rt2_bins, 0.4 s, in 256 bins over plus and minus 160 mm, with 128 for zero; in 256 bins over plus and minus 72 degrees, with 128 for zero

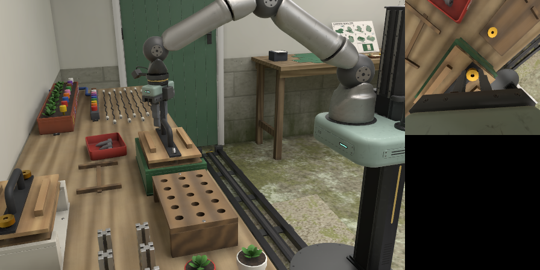R 681 -74 128, 0 0 -100, -69 -72 0, 27. Camera 849 1090 486, -24 -91 -33, -96 26 -3

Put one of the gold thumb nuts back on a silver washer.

0 128 128 125 128 128 121 203
